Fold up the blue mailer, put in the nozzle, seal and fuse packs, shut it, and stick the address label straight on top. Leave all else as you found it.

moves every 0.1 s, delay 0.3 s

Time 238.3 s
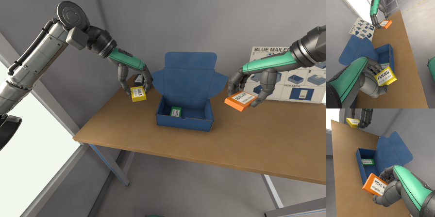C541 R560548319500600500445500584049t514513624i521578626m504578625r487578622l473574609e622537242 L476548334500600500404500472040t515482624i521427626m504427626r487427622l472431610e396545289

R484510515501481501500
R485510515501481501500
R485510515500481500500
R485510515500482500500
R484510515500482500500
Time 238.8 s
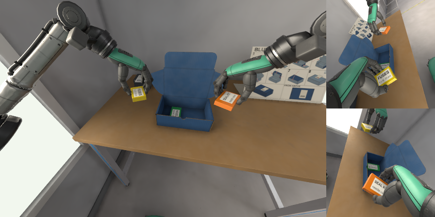C541 R553553326500600500423500564049t515514624i520578625m504578625r488578622l473574609e617540252 L476548334500600500404500472040t515482624i521427626m504427626r487427622l472431610e396545288

R484510515501481500500
R484511515501481500500 Lt499480496m500507498r501503499
R485513516501483500500
R486523522500490500500e479503518
R487533528500496500500
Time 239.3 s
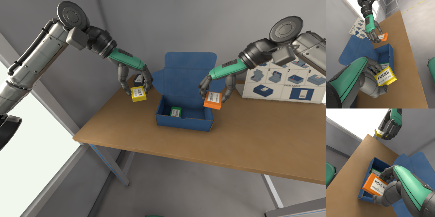C541 R545558334500600500406500535049t515514624i520578625m504578625r488578622l473574609e608543264 L476548334500600500404500472040t515482624i521427626m504427626r487427622l472431610e396545289

R488540531
R489542529
R493541519
R497540508
R500539501
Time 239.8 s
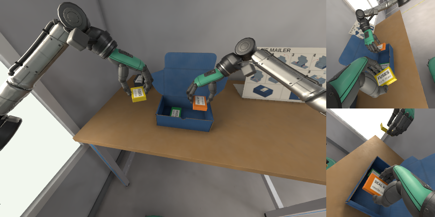C541 R538571347500600500402500518049t515514624i520578625m504578625r488578622l473574609e596547274 L476548334500600500404500472040t515482624i521427626m504427625r488427621l472431610e396546289

R501538499e501514496
R501531499
R500522500
R500511500
hold
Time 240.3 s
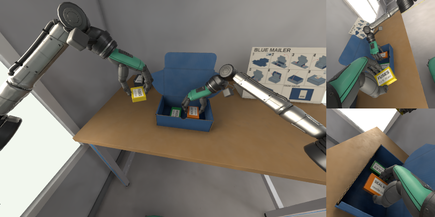C541 R536592352500600500402500519049t515514624i520578625m504578625r488578622l473574609e591555275 L476548334500600500404500472040t515482624i521427626m504427625r488427621l472431610e396546289

Lt501479496r500502500
hold
Rt501516498i500491499m500495499r500498500
Rt500505500i500497500m500498500r500499500
Rt500499500i500501500m500501500r500501500l500501500
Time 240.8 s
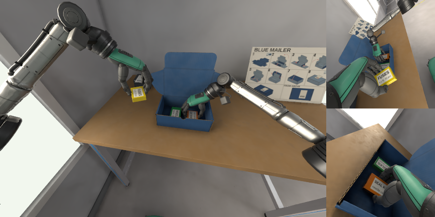C541 R536598352500600500402500519049t515514624i520578625m504578625r488578622l473574609e591557274 L476548334500600500404500472040t515482624i521427626m504427625r488427622l472431610e396546289

Rt500499500i500501500r500502500l500502500
Rt500499500i500502500m500502500r500502500l500503500
Rt500498500i500502500m500503500r500503500l500503500
Rt500495500i500506500m500506500r500506500l500507500
Rt500492500i500509500m500509500r500510500l500512500
Rt500494500
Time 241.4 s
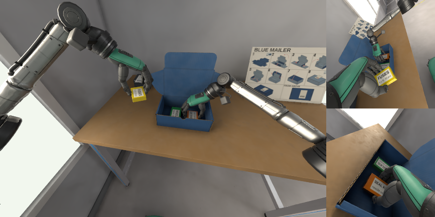C541 R536598352500600500402500519054t515511624i521580626m504580625r488580622l473576609e591557274 L476548334500600500404500472040t515482624i521427626m504427625r488427622l472431610e396546289

Rt500497500
Rl500504499
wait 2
R500478500
R501456500
R501443499
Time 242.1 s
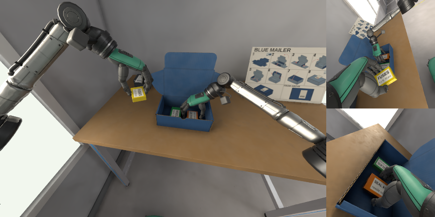C541 R536598352500600500402500519070t515504624i521589626m504589625r488590622l472591609e592557274 L476548334500600500404500472040t515482624i521427626m504427625r488427622l472431610e396546289

R503447497499501500500 L501500500500501500500
R509452489499505500500e514480495 L506502502500505500500
R516458479500511500500e528484483 L512504505500509500500
R523463470500516500500 L518506507500512500500
R525466466500518500500 L520507507500514500500
